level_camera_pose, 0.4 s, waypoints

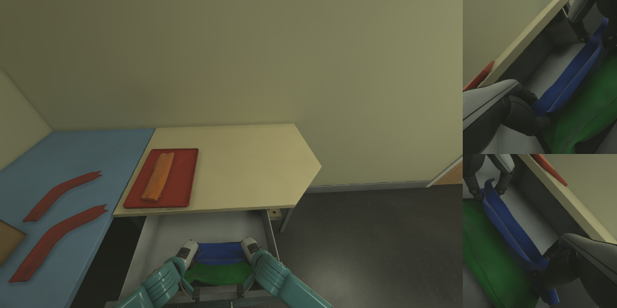R 60 697 216, 0 100 1, -28 -1 96, 0, tips 14 40 123, 17 55 125, 4 54 125. L -136 696 211, 1 100 7, -18 7 -98, 1, tips 17 -38 124, 21 -54 125, 4 -55 125. Base. Head 0 41. Camera 1388, 0 66 75, 100 0 0
R515674304500600501472499596000t500500500i500500500m500500500 L466674303501600507482507402001t500500500i500500500m500500500 B500500500 E500500

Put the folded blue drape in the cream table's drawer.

R515677301501600497472503596000t504521491i503482492m501494497 L466677299500600500482500402000t500489496i499508497m500503499 B499500500
